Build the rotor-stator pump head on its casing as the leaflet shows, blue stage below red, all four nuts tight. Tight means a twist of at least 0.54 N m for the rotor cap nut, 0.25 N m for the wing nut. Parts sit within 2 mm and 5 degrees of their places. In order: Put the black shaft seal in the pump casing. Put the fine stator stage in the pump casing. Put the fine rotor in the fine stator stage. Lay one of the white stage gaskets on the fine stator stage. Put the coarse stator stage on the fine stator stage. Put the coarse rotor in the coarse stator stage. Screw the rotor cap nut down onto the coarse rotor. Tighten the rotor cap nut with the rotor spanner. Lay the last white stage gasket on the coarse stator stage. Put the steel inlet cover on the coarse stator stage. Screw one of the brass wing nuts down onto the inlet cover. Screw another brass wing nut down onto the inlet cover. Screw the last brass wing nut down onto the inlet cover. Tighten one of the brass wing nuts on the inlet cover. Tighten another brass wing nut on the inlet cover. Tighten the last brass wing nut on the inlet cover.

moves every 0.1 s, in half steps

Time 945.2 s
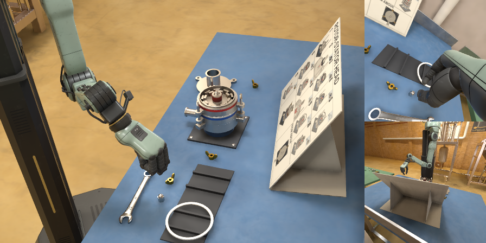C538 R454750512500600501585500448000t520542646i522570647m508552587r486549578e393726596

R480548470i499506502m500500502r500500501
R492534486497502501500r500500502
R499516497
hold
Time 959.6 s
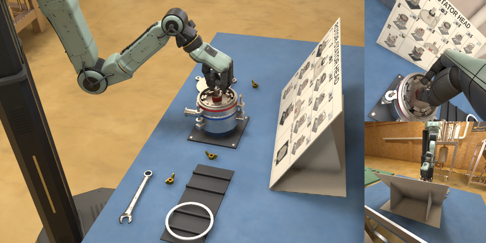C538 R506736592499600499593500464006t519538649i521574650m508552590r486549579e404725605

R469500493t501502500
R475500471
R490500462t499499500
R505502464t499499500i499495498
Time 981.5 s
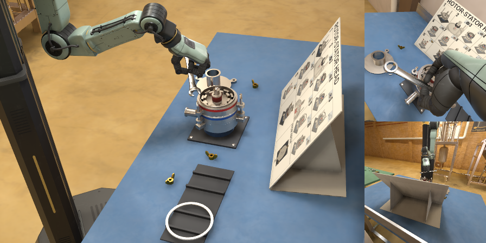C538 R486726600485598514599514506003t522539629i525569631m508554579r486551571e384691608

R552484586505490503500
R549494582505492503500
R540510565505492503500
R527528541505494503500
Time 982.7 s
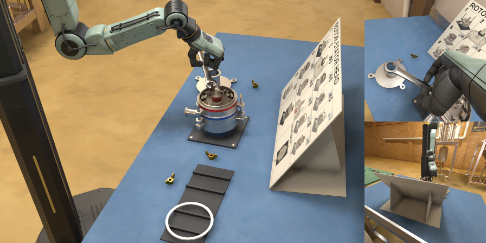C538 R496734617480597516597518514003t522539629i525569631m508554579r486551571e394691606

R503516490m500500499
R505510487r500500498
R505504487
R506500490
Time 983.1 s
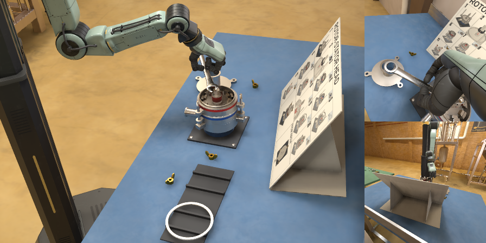C538 R497736615480597516598518513003t523539629i525569631m508554578r486551569e395691606

R511498493500508500500
R517498498500516500500
R521498500500520500500
R521500500500520500500
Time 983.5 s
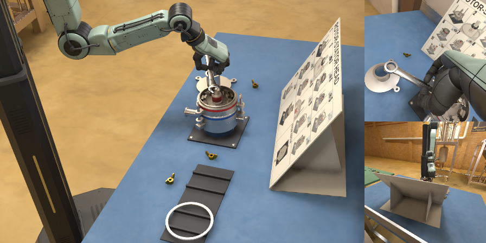C538 R501736615482597518598518501003t523539629i525569631m508554578r486551569e396691606

R520500498498522499500
R520498498498522499500
R519498495501522498500
R519500495501522498500
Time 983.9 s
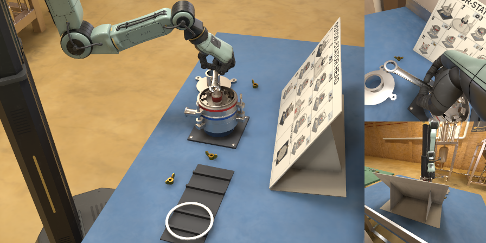C538 R505736614486597521597518484003t524539629i525569631m508554578r486551569e398691606

R516500493500518500500
R510498494500512500500
R500498496498500499500
R489500498498488499500
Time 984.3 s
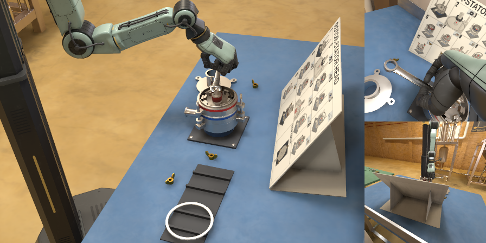C538 R507736614487597521596518479003t524539629i525569631m508554578r486551569e399691606

R483500497500482500500
R483498497500480500500
R485498498500482500500
R489500498500488500500
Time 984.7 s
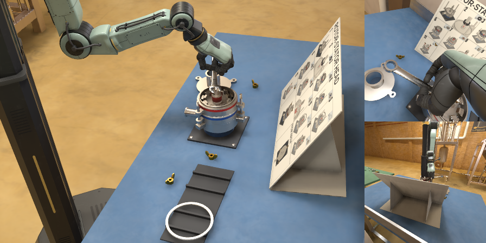C538 R503736613484597519598517493003t524539629i525570631m508554578r486551569e398691606

R498500496500496500500
R505500496500506500500
hold
hold
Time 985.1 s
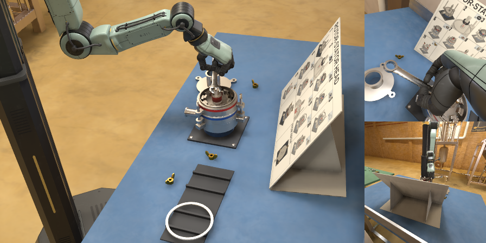C538 R504736613484597519598518491003t524539629i525570631m508554578r486551569e398691606

hold
R500498500
Ri500495498m500500499
R504498498502506501500t500505497r500501499
R509500496502512501500i501494497m500500498
R510500494500510500500r500501499
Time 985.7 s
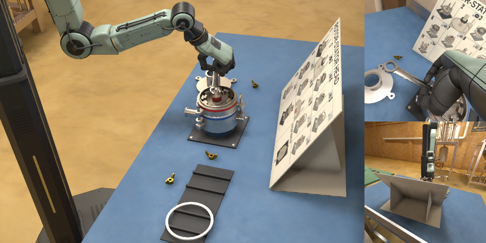C538 R505736612485597521597518486003t523539629i524569631m508554577r486551568e399691606

R506498494498506499500t501506497
R501498494498500499500
R498500492500496500500
R502500492500502500500
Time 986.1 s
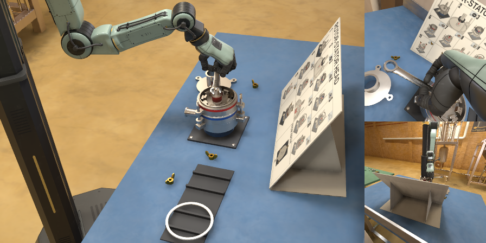C538 R505736611485597520597518485003t523539629i525569631m508554576r486552568e399691606

R510500492500512500500
R513498494500516500500
R514498496500518500500
R514498496500518500500
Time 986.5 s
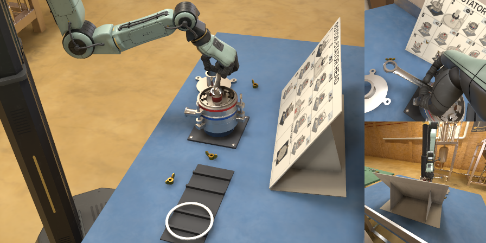C538 R508736610487597522595518475003t523539629i525569631m508554576r486552568e400691606

R514498496500518500500
R514498496500518500500
R515498495499516497500
R515498495499516497500
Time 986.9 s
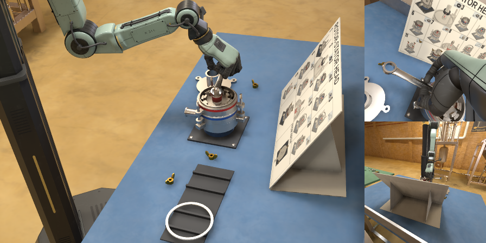C538 R510736610491597524591518462004t523538629i525569631m508554576r486552568e402691606

R513498494500518500500
R516498493500518500500
R516498493498516499500
R510498494498510499500
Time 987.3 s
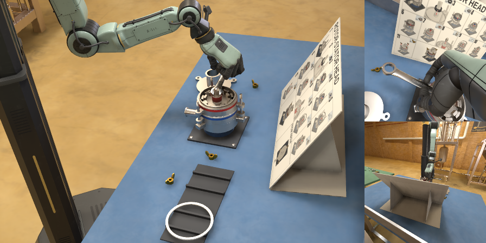C538 R513736609494597524585518451004t523538629i525568631m508554576r486552568e403690606

R506498497
hold
hold
R500498500497496494500
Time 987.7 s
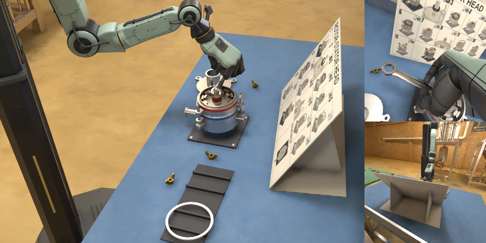C538 R513736609495597524585517450004t523538629i525568631m508554576r486552568e404690606

R495498501494490490500
R491498504493488489500
R490498506494490487500t500506498i500496497r500500499
R494498515496494491500
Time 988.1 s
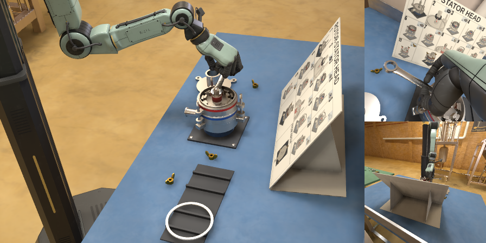C538 R512736609502598519590507456003t523539629i524570632m508554576r486552568e397691607

R499500522
R503498527
R504494528
R503476523
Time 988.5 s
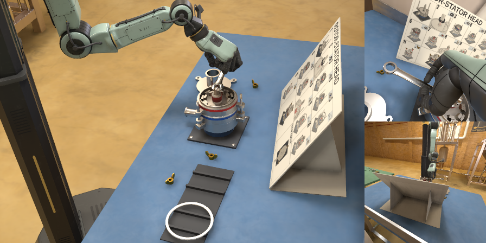C538 R512735615502598519590506457003t522539629i524570631m508554576r486552567e396691607

R497456510
R480446479499498502500
R464450451497498501500
R450464431497500501500
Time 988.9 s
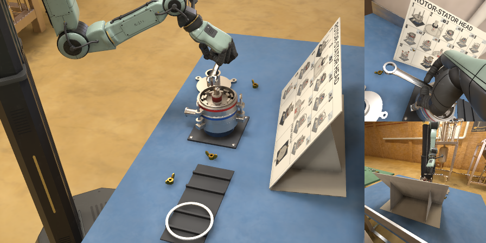C538 R507724609502598518590505457003t522539629i524570631m508554576r486552567e395691607

R441478419496500502500
R436490416495498501500
R436498416
R437504414496500500500
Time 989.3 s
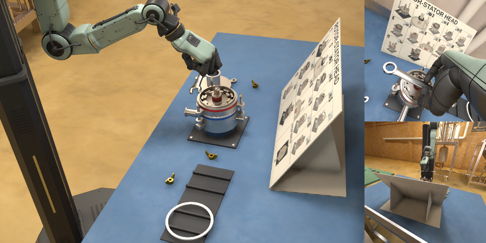C538 R493723590502599515590505458003t522539629i524570631m508554576r486552567e384691607

R438508415495500501500
R438512415
R438516415495500501500
R436520416
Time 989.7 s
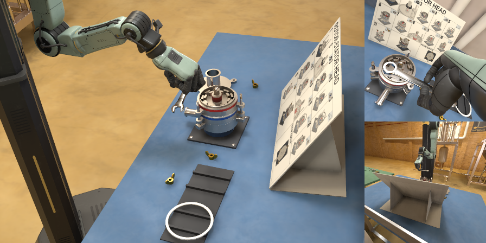C538 R479725571502599512591504458003t522539629i524570631m508554576r486552567e377691612

R437520417495500501500
R439524418494500503500
R440528416494500503500
R441534419495500501500
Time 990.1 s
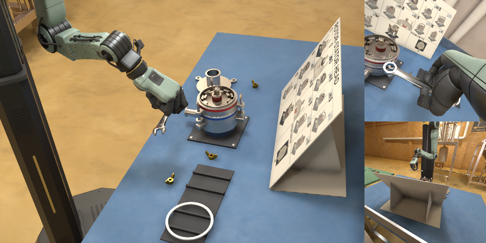C538 R465731552501600509591503458003t522539629i524569631m508554576r486552567e378690617

R441536419495500501500
R443540420495500501500
R443544423495500501500
R444550425495500501500
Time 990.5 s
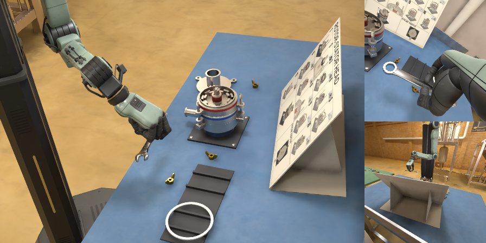C538 R452741534502600506591501458003t522539629i524569631m508554576r486552567e383691616

R447554427494500503500
R452564432494500503500
R456570437495500501500
R461578447495498501500
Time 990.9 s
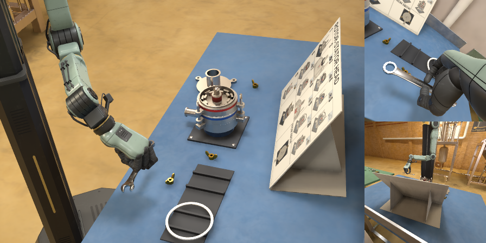C538 R442756520501600503591500459003t522539629i524569631m508554576r486552567e387691609

R469584458495498501500
R479580472495500501500
R489568487
R496552495
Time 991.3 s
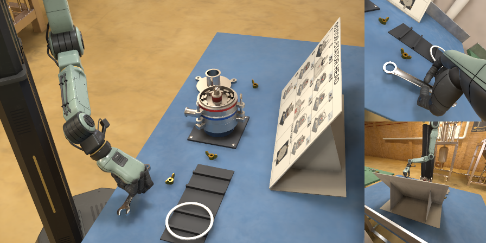C538 R438772514501600501591500459003t522539629i524569631m508554576r486552567e389691602

R500538500497500501500
R502526501
R500520500
R500510500
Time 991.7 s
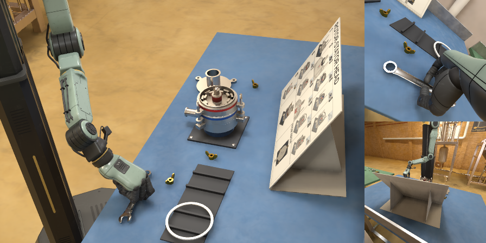C538 R438778514501600500591499459003t522539629i524570631m508554576r486552567e389691600

hold
hold
R499502502t501502499i501498499
Rt501500500i500499500
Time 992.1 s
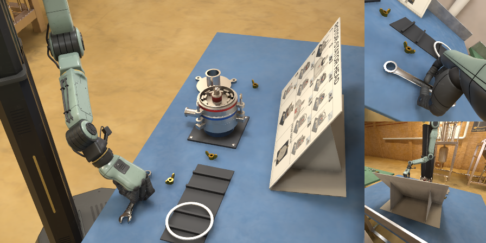C538 R438778514501600500591499459003t522539629i524570631m508554576r486552567e389691600

Rt500499500i500501500
hold
Rt500498500i500501499
Rt500498500i500501499
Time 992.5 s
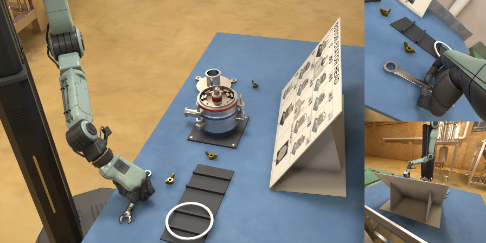C538 R438778514501600500591499459005t522538629i524571631m508554576r486552567e389691600

Rt500495500i499505500m500500501r500500501
Rt500493501i499509500m500499506r500498506
Rt500496500m500500507r500497508
Rt500499500m500500507r500497508
